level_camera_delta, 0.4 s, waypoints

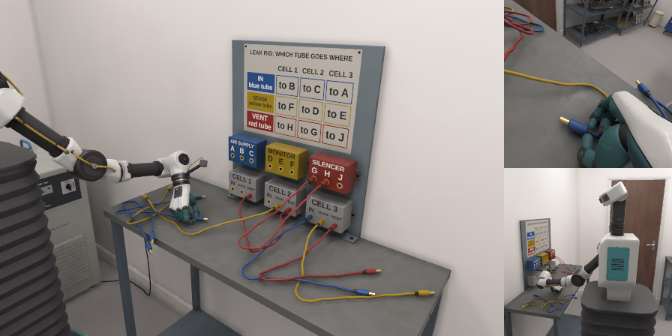R -188 640 1146, 41 91 0, -24 10 -97, 0, tips 18 35 105, 19 56 106, 7 44 68, -10 40 61, -21 40 55. Base. Camera 636, 0 36 93, 100 -1 0

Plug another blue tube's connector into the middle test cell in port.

R504496498500499499500t500508498i501492498m500500495r500501496l500501497 B500500499
